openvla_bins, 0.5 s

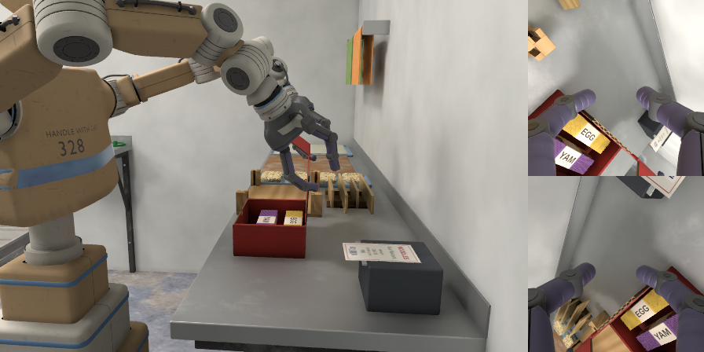R 106 -3 787, 57 72 41, -72 67 -19, 37, tips 0 -27 146, 0 27 147. L 138 -65 1079, 50 84 -19, 64 -51 -58, 38, tips 0 27 147, 0 -27 147. Base. Camera 343, 0 -98 -21

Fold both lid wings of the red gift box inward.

129 127 129 128 128 128 75 128 128 128 128 128 128 128 128 128 128 128 128 77 128 128 128 128 128 128 128 128 128
